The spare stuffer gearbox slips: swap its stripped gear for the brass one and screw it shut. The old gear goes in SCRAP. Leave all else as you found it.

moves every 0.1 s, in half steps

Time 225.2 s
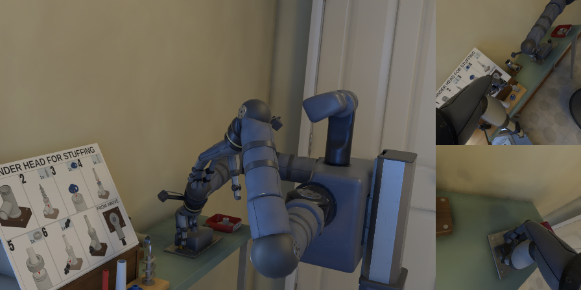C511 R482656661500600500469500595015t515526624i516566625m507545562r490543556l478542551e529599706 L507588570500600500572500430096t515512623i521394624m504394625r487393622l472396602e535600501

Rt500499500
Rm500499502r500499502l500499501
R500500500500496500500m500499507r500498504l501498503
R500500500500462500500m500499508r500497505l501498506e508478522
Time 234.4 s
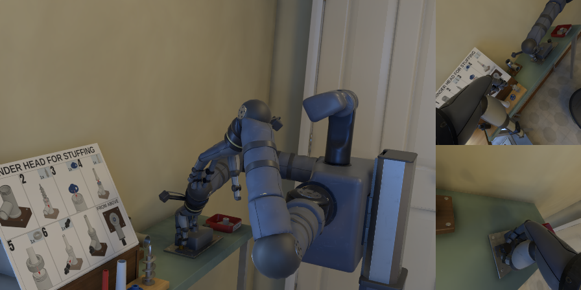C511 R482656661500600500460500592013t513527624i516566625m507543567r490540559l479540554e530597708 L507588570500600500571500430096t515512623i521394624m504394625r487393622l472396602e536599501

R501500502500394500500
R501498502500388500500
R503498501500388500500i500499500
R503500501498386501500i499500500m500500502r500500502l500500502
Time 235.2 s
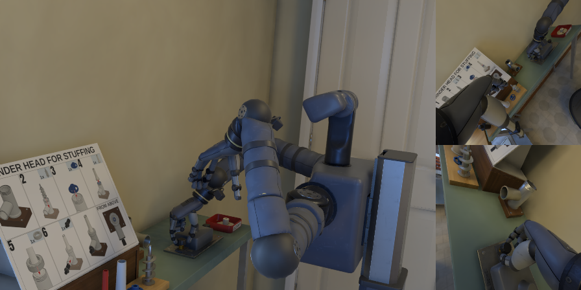C511 R482656661500600501407501464014t515526624i515567625m507543570r490540562l478540557e547591737 L507588570500600500572500430096t515512623i521394624m504394625r487393622l472396602e535600501

R498500501498508501500
R500500500498556501500e482510481
R500500500500588500500t501510497i502490497m500501498r500500498l501501498
R500500500500606500500t502517495i503483494m500500497r500500497
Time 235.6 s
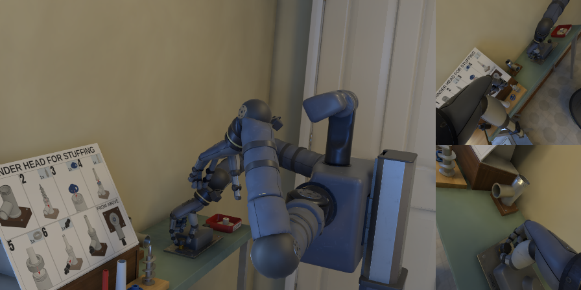C511 R482656661500600500400500495012t514528624i515565625m506543573r490540565l479539559e544591733 L507588570500600500572500430096t515512623i521394624m504394625r487393622l472396602e535600501

R500500500500612500500t502519494i503481493m500500497l501501497
R499498498502614499500m500500497r500500497l500500498
R499498498502616499500t503519494m500500497r500500497l500500498
R500498500502616499500m500500497l500500498
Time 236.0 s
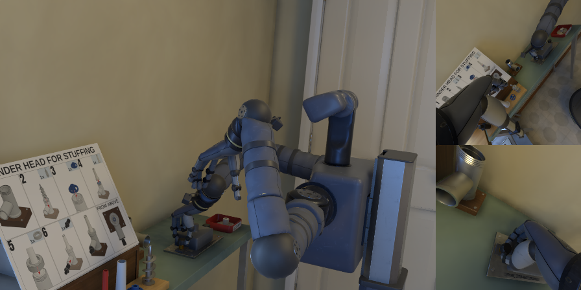C511 R482656661500600499421501562011t514529624i515564625m506543570r491540562l479540556e533592716 L507588570500600500572500430096t515512623i521394624m504394625r487393622l472396602e535600501

R500498500502604499500m500500497r499500497l500501498e466536421
R500498500502564499500 Le500500500
Rt504519494m500500497r500501497l500501498
R500498500
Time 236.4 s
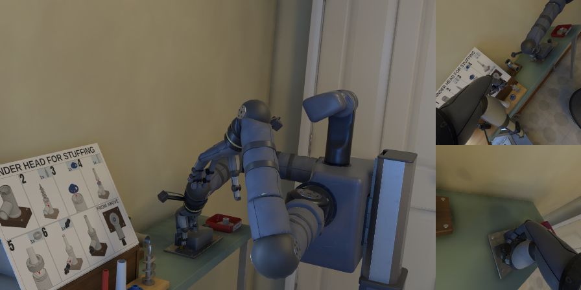C511 R482656661500600499470501595010t514529624i515564625m506544566r490540558l478541553e529598706 L507588570500600500571500430096t515512623i521394624m504394625r487393622l472396602e535600501

Ri503482494m500500497r500501498l500501498
hold
Rt504518495i503483495m500501499
Rt502509498i501492498
R500498500500498500500t500499500i499500500m500500501r500500501l500499501
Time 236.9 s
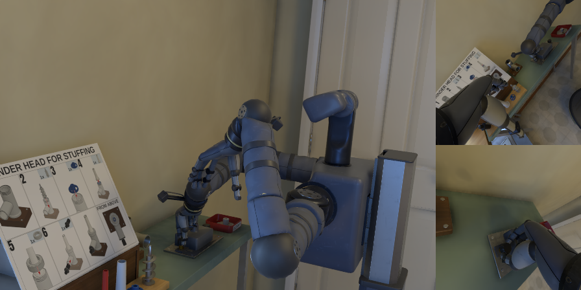C511 R482656661500600500470500595012t514528624i516565625m506544563r490541557l478542552e529598706 L507588570500600500571500430096t515512623i521394624m504394625r487393622l472396602e535600501

R498498501500470500500t500498500i500501500
R498500501500426500500t500498500i500502500e521464550
R500500500500396500500
R503498501500388500500
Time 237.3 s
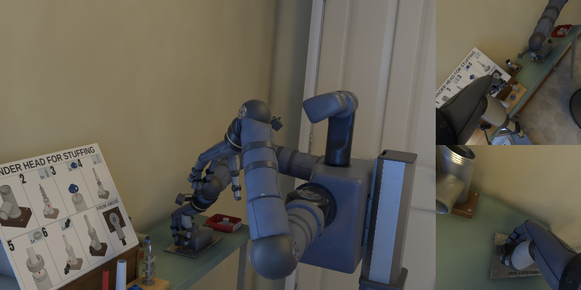C511 R481656661501600500423500564015t514526624i515567625m506544564r490541558l478541553e533592715 L507588570500600500572500430096t515512623i521394624m504394625r487393622l472396602e535600502

R503500503498386501500
R503500501498386501500
R503500501498390501500i500499500
R500500500497396499500
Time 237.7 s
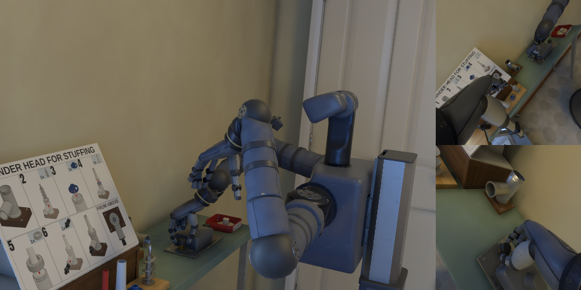C511 R482656661500600501401500488015t514526624i515567625m506544564r490541558l478541553e543591732 L507588570500600500571500430096t515512623i521394624m504394625r487393622l472396602e535600502

R500500500497414499500t501502500i500498500m500500510r500499508l501498507e534492540
R500500500498454501500t502507499i501494499m500500509l501498506
R500500500498504501500t502514497i502486496m500500504r500500504l501499503e501504502
R500502500498552501500t501517495i502483494m500500497r500500497l501501497e483514483
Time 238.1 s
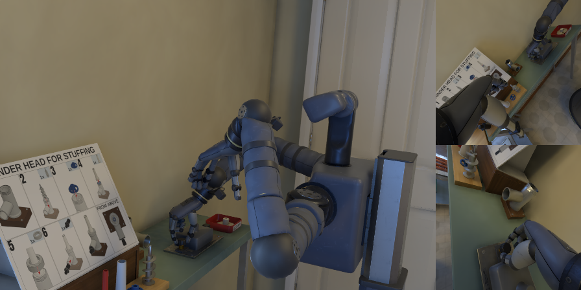C511 R482656661500600500407500464011t515528624i516565625m506543572r490540565l479539558e547590737 L507588570500600500571500430096t515512623i521394624m504394625r487393622l472396602e535600501

R500500500500586500500i502484495m500500497r500500497l501501497
R499500498500604500500t502517495i502483495m500500497r500500497l501501498
R499500498500612500500t503518494i503482494m500500497r500500497l500500498
R500500500502614499500m500500497
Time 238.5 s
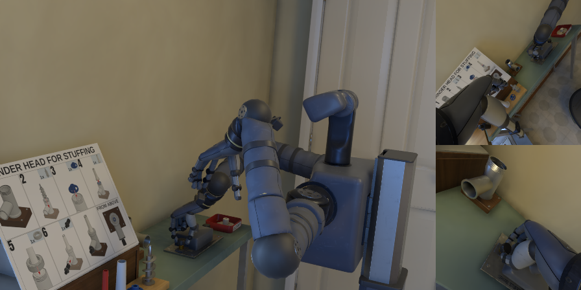C511 R482656661500600499410501543010t514529624i515564625m507543567r490540560l479540554e539591726 L507588570500600500571500430096t515512623i521394624m504394625r487393622l472396602e536599501

R500500500502614499500t504519494m500500497r500501497l500500498
R499500498502614499500m500500497l500501498
R499500498502606499500t503514496i502487496m500500498e464538417
R499498498502566499500t501505499i500496499m500500501r500499501l500500501
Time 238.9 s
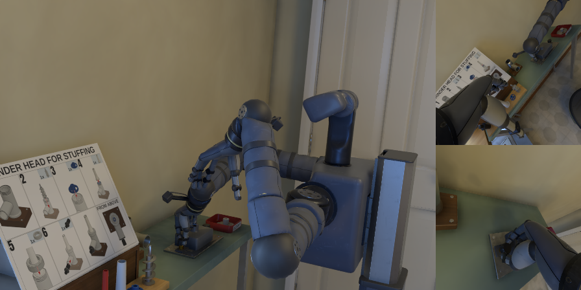C511 R482656661500600500465500594011t514529624i516564625m507543564r490541558l479541552e530596708 L507588570500600500571500430096t515512623i521394624m504394625r487393622l472396602e535600501

R500500500502516499500t501499500i500501500r500499501
R498500501500458500500t501498500i500502500r500499501e510478526
R500500500500412500500t501498500m500500501 Le500500500
R501500502500390500500
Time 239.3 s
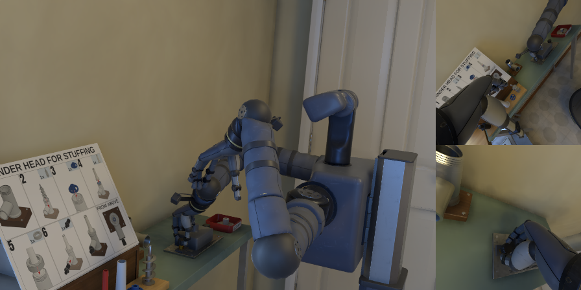C511 R482656661500600500432500573014t514526624i516567625m507543566r491540559l478540553e531594712 L507588570500600500571500430096t515512623i521394624m504394625r487393622l472396602e536599501

R501500502499386498500
R501498502499386498500
R503500501498388501500
R503500501498392501500
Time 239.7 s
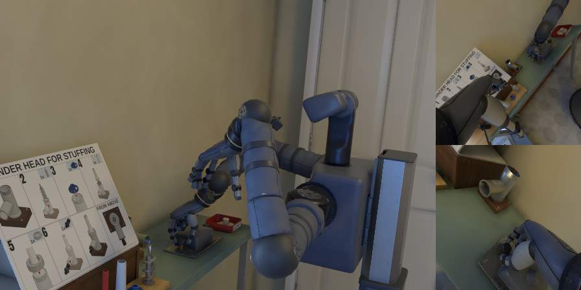C511 R482656661501600501400501509015t514526624i516567625m507543566r491540559l478540553e542592730 L507588570500600500572500430096t515512623i521394624m504394625r487393622l472396602e535600501

R503500501498398501500t501501500m500500506r500500505l500499504e543494552
R498498501498430501500t501504500i500501500m499500508r500500507l500499506
R497498499498474501500
R500500500497524499500t500499500i499500500
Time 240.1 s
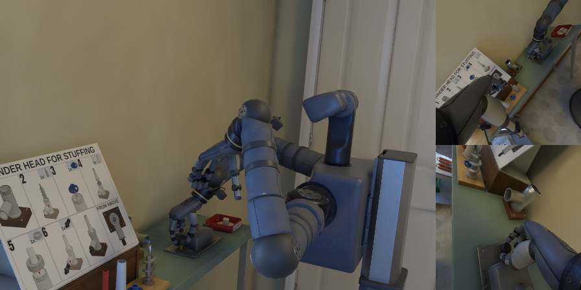C511 R482656661500600501407500462014t515527624i516568625m506543574r491540565l478539559e547591737 L507588570500600500572500430096t515512623i521394624m504394625r487393622l472396602e535600501

R500500500497568499500t500505499i500494499m500501500r499501500l501500500
R499500498500596500500t501512497i501487497m500500497r500500498l501500497
R499500498501608502500t502519494i503481494r500500497
R497500499501614502500m500500497r500500497
